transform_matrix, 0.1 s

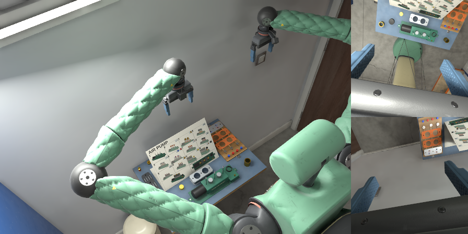R 669 -415 694, 0 0 -100, 0 100 0, 110. L 633 111 709, 0 0 -100, 0 -100 0, 110. Base. Camera -107 517 1636, 57 -29 -76, -56 -82 -10
right matrix: -1.000 0.000 -0.003 0.669 0.000 1.000 0.001 -0.415 0.003 0.001 -1.000 0.694; gripper: 0.110
left matrix: 1.000 0.001 -0.002 0.633 0.001 -1.000 0.003 0.111 -0.002 -0.003 -1.000 0.709; gripper: 0.110
base: 0.000 0.000 0.000

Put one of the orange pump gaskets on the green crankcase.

right matrix: -1.000 0.000 -0.002 0.668 0.000 1.000 0.001 -0.415 0.002 0.001 -1.000 0.694
left matrix: 1.000 0.001 -0.002 0.632 0.001 -1.000 0.003 0.111 -0.002 -0.003 -1.000 0.709
base: 0.028 0.005 -0.010
